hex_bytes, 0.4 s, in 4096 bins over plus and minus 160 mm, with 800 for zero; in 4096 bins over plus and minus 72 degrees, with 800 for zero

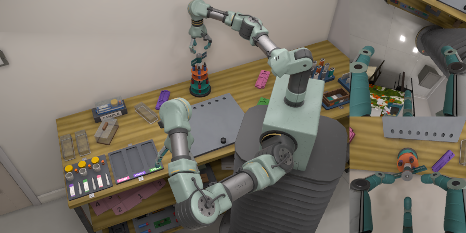R 35 1122 1546, 0 100 0, -99 0 10, 60, tips 0 -38 139, 33 19 139, -33 19 139. L -57 966 699, 0 100 0, 36 0 93, 142, tips 0 82 147, 71 -41 147, -71 -41 147. Base. Camera 1429, -6 73 68, 100 8 0

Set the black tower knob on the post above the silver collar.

80080080080080080000080064781B94A8BA7F96BB8BE7FF800800800800800800000800800800800800800800800800800800800
